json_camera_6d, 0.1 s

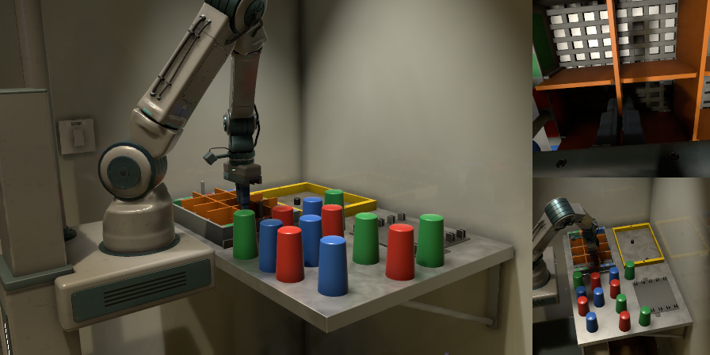R -58 81 1330, 3 98 21, -57 -16 81, 3. Base. Camera 413, -3 -98 -21
{"arm": {"position": [-0.058, 0.081, 1.330], "rotation": [-0.824, 0.145, -0.548, -0.566, -0.158, 0.809], "gripper": 0.003}, "base": [0.000, 0.000, 0.000]}

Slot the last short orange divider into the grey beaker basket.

{"arm": {"position": [-0.059, 0.082, 1.330], "rotation": [-0.824, 0.143, -0.549, -0.566, -0.158, 0.809], "gripper": 0.000}, "base": [0.000, 0.000, 0.000]}
